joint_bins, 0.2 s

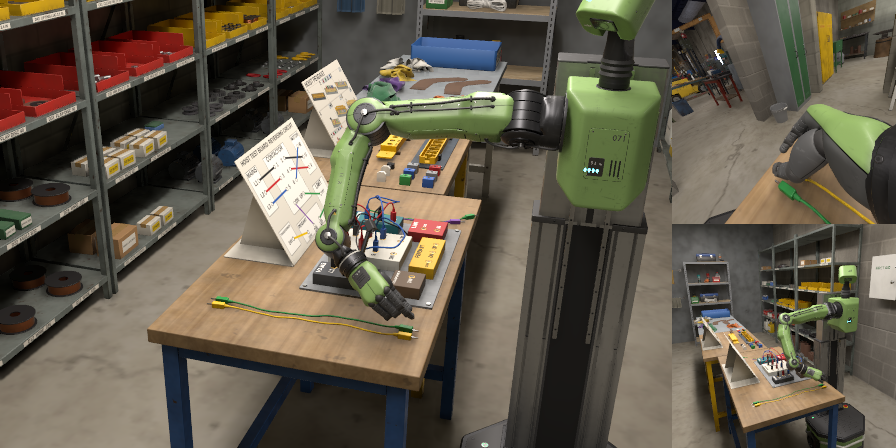R joints -52 87 89 50 103, 309 -359 863, -18 73 -66, 95 30 8, 8, tips 15 30 124, 16 64 126, 6 43 74, -10 40 66. Torso joints 688. Base. Camera 1728 -122 1676, -88 -25 -40, -27 96 1

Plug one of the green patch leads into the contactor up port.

132 123 103 155 147 20 128 128 128 128 128 128 128 128 128 128 128 128 128 128 128 128
